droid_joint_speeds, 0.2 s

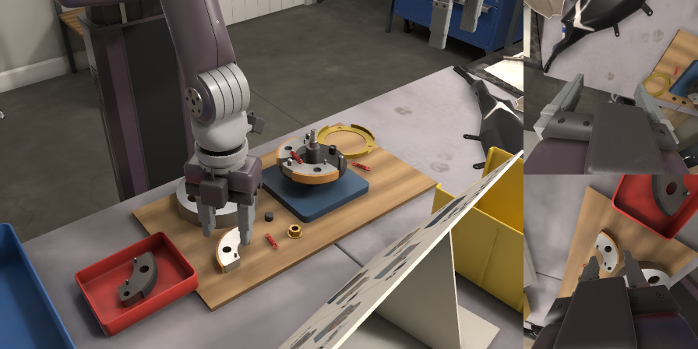R joints -6 58 33 66 0 23 57, 494 -141 51, 1 0 -100, -77 -64 0, 47. L joints 32 34 25 93 0 26 -21, 403 400 193, 1 1 -100, 18 -98 -1, 94. Torso joints 789. Base. Camera 1022 -412 596, -68 42 -60, 54 84 -2

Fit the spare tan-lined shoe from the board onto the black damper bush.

[0.00, 0.24, -0.05, -0.18, 0.00, -0.01, 0.00, 0.50, 0.00, 0.00, 0.00, 0.00, 0.00, 0.00, 0.00, 0.00, 0.000, 0.000, 0.000, 0.00]
